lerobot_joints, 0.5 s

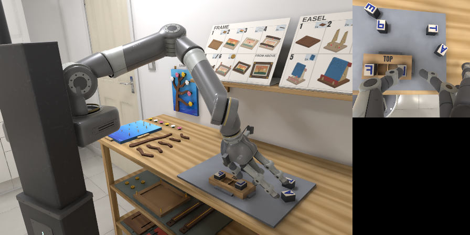R joints 27 71 -62 113 82 78 -57, 274 -519 85, 34 -16 -93, -33 -94 5, 39, tips 0 -32 176, 30 121 159, 0 30 178, -30 122 159. Torso joints 872. Camera -496 -721 555, 82 50 -30, 50 -86 -6
{"j1.pos": 26.6, "j2.pos": 71.0, "j3.pos": -62.2, "j4.pos": 112.8, "j5.pos": 82.3, "j6.pos": 78.1, "j7.pos": -56.6, "grip.pos": 26, "thumb_x.pos": 0.0, "thumb_y.pos": -32.5, "thumb_z.pos": 175.7, "index_x.pos": 30.3, "index_y.pos": 121.5, "index_z.pos": 159.4, "middle_x.pos": 0.0, "middle_y.pos": 30.3, "middle_z.pos": 178.0, "ring_x.pos": -30.3, "ring_y.pos": 121.7, "ring_z.pos": 159.3, "t1.pos": 872.0}

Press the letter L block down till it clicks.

{"j1.pos": 28.7, "j2.pos": 74.1, "j3.pos": -61.0, "j4.pos": 109.9, "j5.pos": 84.1, "j6.pos": 78.4, "j7.pos": -57.0, "grip.pos": 26, "thumb_x.pos": 0.0, "thumb_y.pos": -32.1, "thumb_z.pos": 175.6, "index_x.pos": 30.3, "index_y.pos": 124.4, "index_z.pos": 156.8, "middle_x.pos": 0.0, "middle_y.pos": 29.8, "middle_z.pos": 178.0, "ring_x.pos": -30.3, "ring_y.pos": 124.2, "ring_z.pos": 157.4, "t1.pos": 871.7}
